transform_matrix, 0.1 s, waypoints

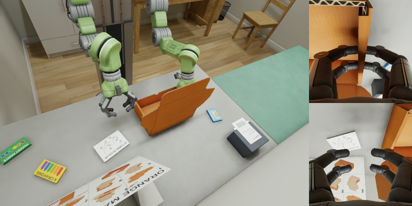R 565 -220 988, 34 -1 -94, 2 100 0, 39, tips 18 -27 131, 18 27 131, -18 27 130, -18 -27 130. L 590 120 888, 30 0 -95, 0 100 0, 5, tips 19 11 129, 18 -10 130, -18 -10 130, -18 11 130. Base. Camera 938 -348 1554, -49 38 -78, 49 86 11
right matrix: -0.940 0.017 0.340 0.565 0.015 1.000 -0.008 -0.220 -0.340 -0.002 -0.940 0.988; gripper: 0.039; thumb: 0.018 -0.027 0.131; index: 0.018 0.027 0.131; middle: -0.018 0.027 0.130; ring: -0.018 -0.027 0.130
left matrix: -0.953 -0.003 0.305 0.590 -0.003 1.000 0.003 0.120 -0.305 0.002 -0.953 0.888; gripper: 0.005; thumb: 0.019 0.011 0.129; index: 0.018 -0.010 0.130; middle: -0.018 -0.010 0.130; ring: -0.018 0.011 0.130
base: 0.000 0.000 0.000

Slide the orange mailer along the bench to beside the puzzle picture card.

right matrix: -0.943 0.017 0.332 0.563 0.017 1.000 -0.004 -0.219 -0.332 0.002 -0.943 0.988; middle: -0.018 0.028 0.131; ring: -0.018 -0.028 0.130
left matrix: -0.952 0.003 0.306 0.589 0.003 1.000 0.002 0.120 -0.306 0.003 -0.952 0.889; gripper: 0.000; thumb: 0.018 0.004 0.125; index: 0.019 0.003 0.121; middle: -0.017 0.003 0.122; ring: -0.017 -0.004 0.120
base: 0.029 -0.001 -0.001
